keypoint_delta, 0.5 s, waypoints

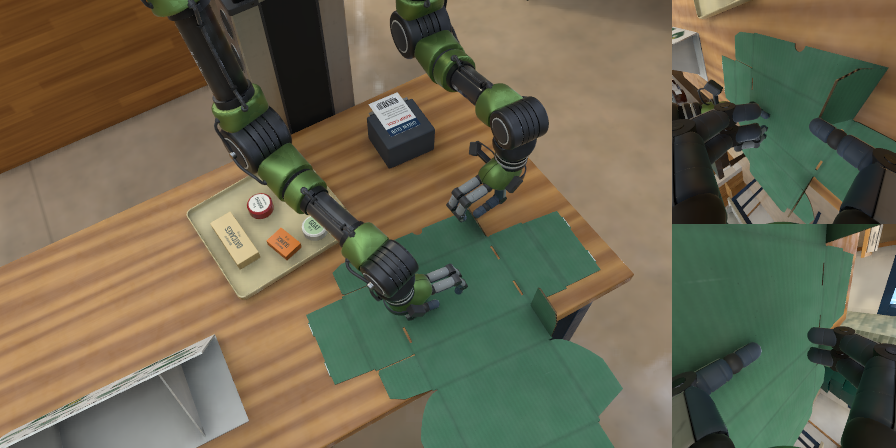R 110 1113 522, 70 67 27, 62 -75 25, 45, tips 0 -32 130, 12 31 131, -12 31 131. L 151 1037 655, -56 76 -33, 66 65 38, 47, tips 0 34 131, 12 -30 131, -12 -30 131. Base. Camera 1141, -9 84 53, 99 10 0

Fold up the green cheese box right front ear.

R485470497496506503510484509t500482503i500500500m500500500 L482474473551492443628495402t500498499i500500500m500500500 B500500500
